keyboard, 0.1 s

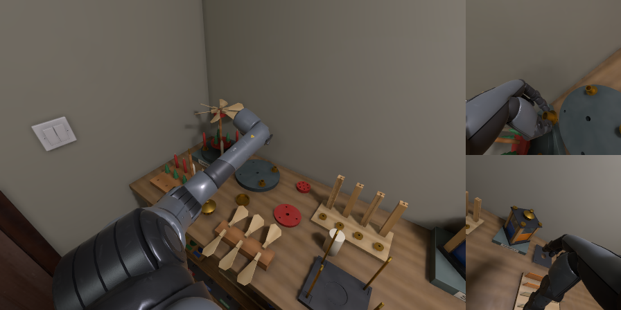R 554 322 0, 0 100 0, 81 0 59, 96, tips 17 -13 122, 29 106 123, 6 107 125, -18 107 121. L 78 499 744, -16 97 19, -50 9 -86, 5, tips 17 -31 124, 25 -61 124, 6 -44 65, -13 -42 58. Base. Head 54 36. Camera 1471, 0 59 81, 100 0 0

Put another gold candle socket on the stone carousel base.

L> d4 f17 w14 q1 x5
